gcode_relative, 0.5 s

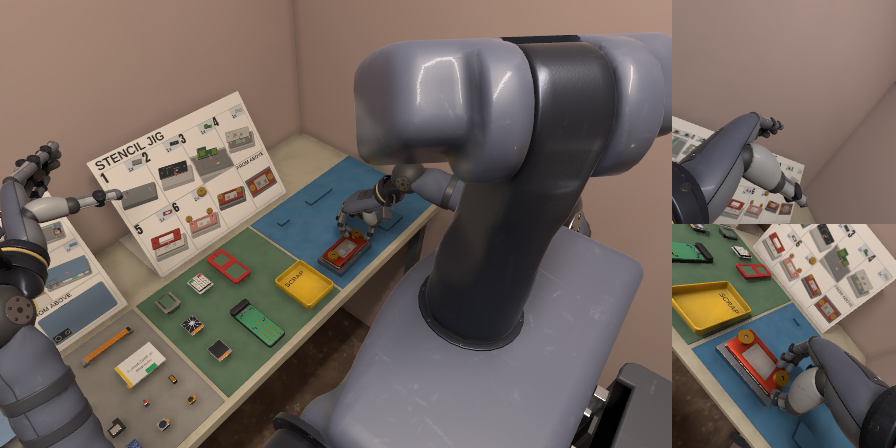R 447 -392 46, -1 -1 -100, 95 31 -1, 33, tips 15 23 124, 24 71 125, 6 71 125, -10 40 64, -21 39 57. L 586 74 441, 18 -98 -9, -95 -15 -29, 96, tips 15 12 123, 21 -106 124, 4 -106 125, -13 -107 122, -28 -104 102. Base. Camera -1 224 824, 46 -55 -70, -77 -64 0

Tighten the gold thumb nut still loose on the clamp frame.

T1 G91 G1 X0.2 Y-0.6 Z0.2 A0.1 B0.2 C55.5 S33.5
T1 M100 (ring) 0.1 -0.4 1.0
T1 M100 (little) -0.5 -0.1 1.5
